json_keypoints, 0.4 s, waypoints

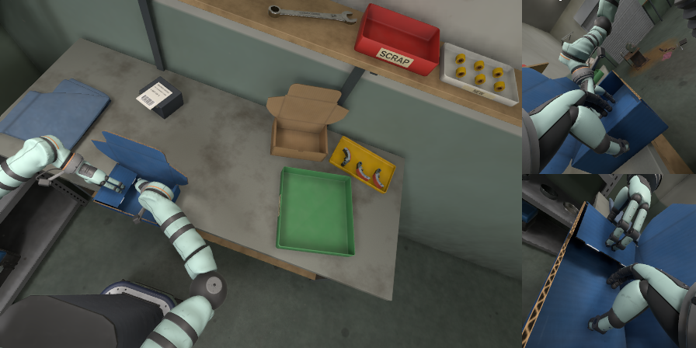R 540 -11 864, 1 0 -100, 50 87 1, 62, tips 10 2 104, 18 77 105, 4 77 105. L 512 92 907, 2 -26 -96, -4 96 -26, 55, tips 12 -6 104, 18 -73 105, 3 -74 106. Base. Camera 336 -354 1757, 43 0 -90, 30 -94 15
{"right": {"points": [538.4, -11.9, 984.3, 519.1, -47.1, 863.9, 560.2, 24.4, 864.7], "thumb": [10.4, 1.8, 104.1], "index": [17.8, 76.6, 105.3], "middle": [4.0, 77.2, 104.9]}, "left": {"points": [510.0, 123.6, 1022.8, 510.6, 128.3, 897.1, 513.6, 55.9, 916.9], "thumb": [12.2, -5.7, 104.1], "index": [17.7, -73.1, 105.4], "middle": [3.2, -73.7, 105.8]}, "base": [0.0, 0.0, 0.000]}

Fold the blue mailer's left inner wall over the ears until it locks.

{"right": {"points": [538.5, -13.1, 972.0, 518.3, -49.7, 852.0, 559.6, 22.7, 851.9], "thumb": [13.4, 1.8, 105.0], "index": [17.7, 77.0, 105.2], "middle": [4.8, 79.6, 107.1]}, "left": {"points": [513.1, 116.4, 1016.1, 513.3, 125.9, 891.9, 514.4, 60.2, 904.9], "thumb": [13.2, -11.7, 105.1], "index": [17.6, -69.7, 105.4], "middle": [3.2, -72.8, 105.2]}, "base": [-0.2, -0.3, 0.000]}
